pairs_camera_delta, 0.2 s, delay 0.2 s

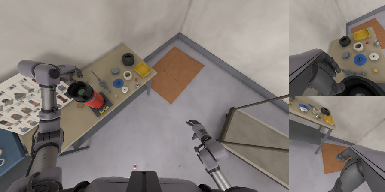R 341 253 708, 0 34 94, -13 -93 34, 96, tips 15 -12 123, 26 105 124, 5 106 125, -16 106 122, -40 102 103. L -435 -114 629, -5 43 90, -26 86 -43, 25, tips 15 -27 125, 22 -67 126, 5 -66 125, -11 -40 66, -27 -38 59. Base. Camera 924, 0 -35 -94

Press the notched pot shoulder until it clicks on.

L: position x=+0 y=+0 z=+0 grip=+71 thumb thumb_x=+0 thumb_y=+65 thumb_z=-18 index index_x=+7 index_y=-63 index_z=-20 middle middle_x=+0 middle_y=-62 middle_z=-16 ring ring_x=-7 ring_y=-89 ring_z=+38 little little_x=-17 little_y=-83 little_z=+29
